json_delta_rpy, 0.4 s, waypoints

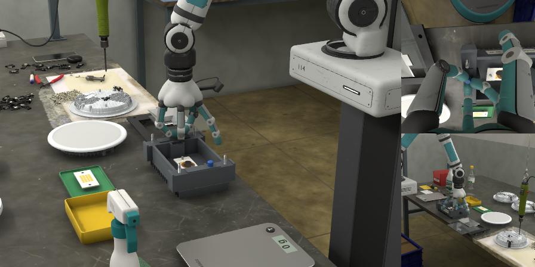R 428 -173 66, 0 0 -100, 88 48 0, 8, tips 0 -12 132, 89 -29 145, 7 9 132, -7 10 132, -89 -29 145. Camera 1080 1187 716, -42 -82 -39, -89 46 0

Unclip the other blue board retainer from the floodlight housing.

{"arm": {"position": {"x": -0.1, "y": 0.0, "z": -0.5}, "rotation": {"roll": 0.1, "pitch": -0.1, "yaw": 0.0}, "grip": 0.08, "thumb": {"thumb_x": 0.0, "thumb_y": -3.1, "thumb_z": -0.1}, "index": {"index_x": -0.9, "index_y": 0.6, "index_z": 0.2}, "middle": {"middle_x": 2.1, "middle_y": 2.3, "middle_z": -0.4}, "ring": {"ring_x": -2.0, "ring_y": 2.9, "ring_z": -0.4}, "little": {"little_x": 0.9, "little_y": 0.5, "little_z": 0.7}}}
